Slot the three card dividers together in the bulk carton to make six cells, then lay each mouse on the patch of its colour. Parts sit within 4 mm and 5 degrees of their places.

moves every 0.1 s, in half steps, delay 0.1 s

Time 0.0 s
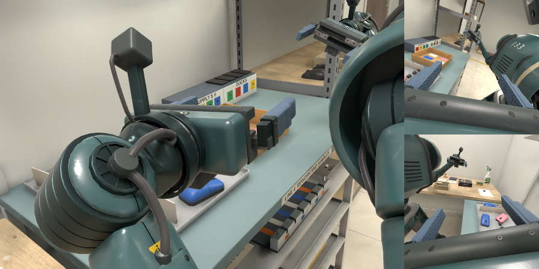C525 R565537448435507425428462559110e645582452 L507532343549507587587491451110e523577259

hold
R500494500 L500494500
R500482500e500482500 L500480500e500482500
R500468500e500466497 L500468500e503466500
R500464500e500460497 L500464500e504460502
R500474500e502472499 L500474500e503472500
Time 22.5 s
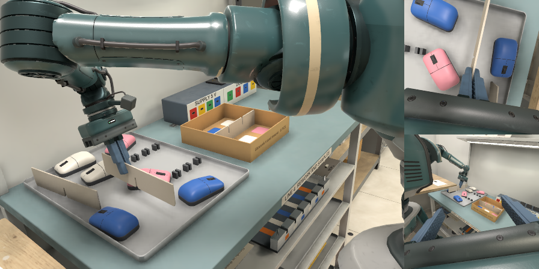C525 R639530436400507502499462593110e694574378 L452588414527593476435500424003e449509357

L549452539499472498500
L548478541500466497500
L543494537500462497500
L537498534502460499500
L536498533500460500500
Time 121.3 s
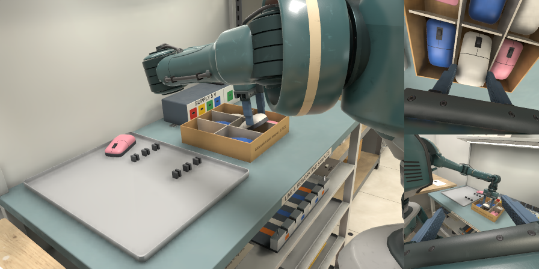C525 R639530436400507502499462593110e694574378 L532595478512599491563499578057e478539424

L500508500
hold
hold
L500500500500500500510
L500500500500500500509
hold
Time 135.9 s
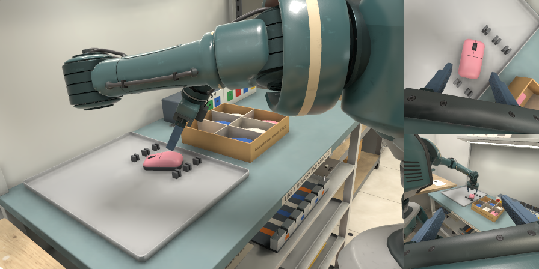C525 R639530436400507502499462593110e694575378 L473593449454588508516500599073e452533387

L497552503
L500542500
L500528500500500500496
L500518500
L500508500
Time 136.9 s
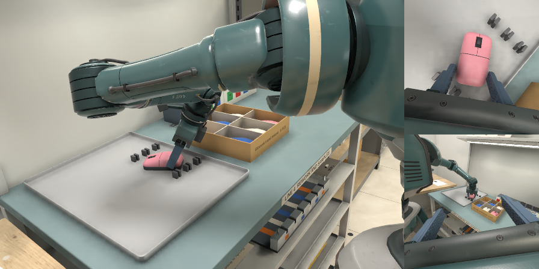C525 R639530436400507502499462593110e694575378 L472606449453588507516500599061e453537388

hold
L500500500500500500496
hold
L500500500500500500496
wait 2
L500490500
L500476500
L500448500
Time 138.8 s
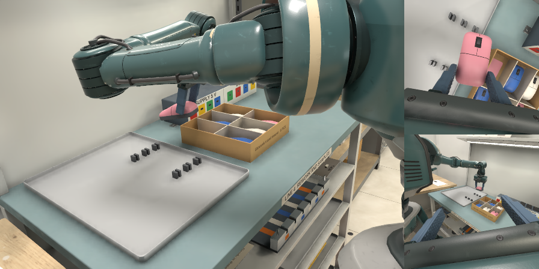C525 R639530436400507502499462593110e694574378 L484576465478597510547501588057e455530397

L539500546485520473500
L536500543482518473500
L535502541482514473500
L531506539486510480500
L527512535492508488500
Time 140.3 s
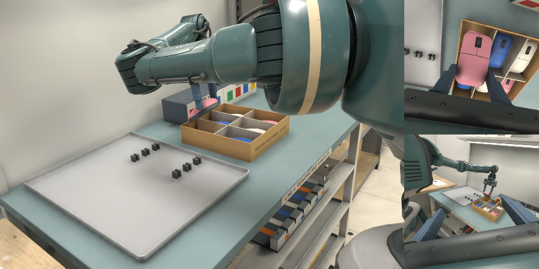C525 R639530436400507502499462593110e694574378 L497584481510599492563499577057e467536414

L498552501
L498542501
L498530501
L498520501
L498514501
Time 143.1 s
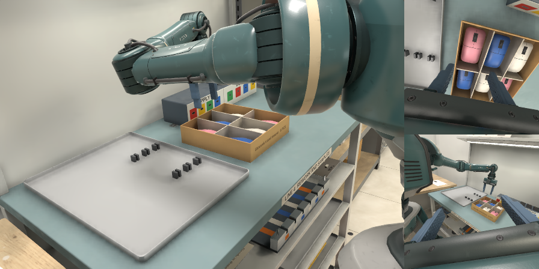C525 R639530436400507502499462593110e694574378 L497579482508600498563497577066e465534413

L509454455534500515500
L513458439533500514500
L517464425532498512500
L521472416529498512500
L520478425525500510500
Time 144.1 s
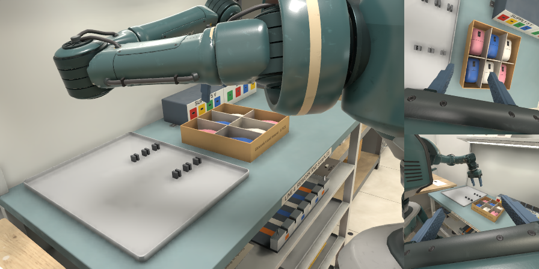C525 R639530436400507502499462593110e694574378 L503564456489590541565475572066e451527387

hold
hold
hold
hold
hold
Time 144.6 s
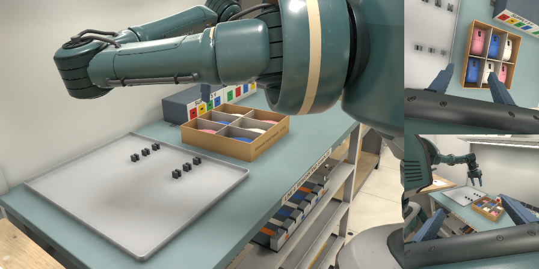C525 R639530436400507502499462593110e694574378 L503564456489591541565475572066e451527387

hold
hold
hold
hold
hold
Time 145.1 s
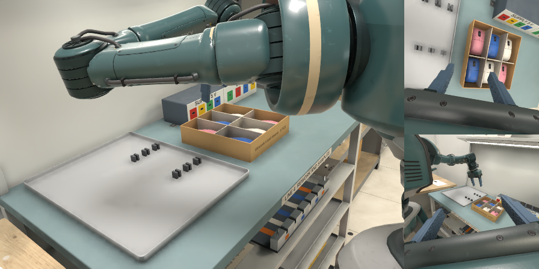C525 R639530436400507502499462593110e694574378 L503564456489591541565475572066e451527387

done
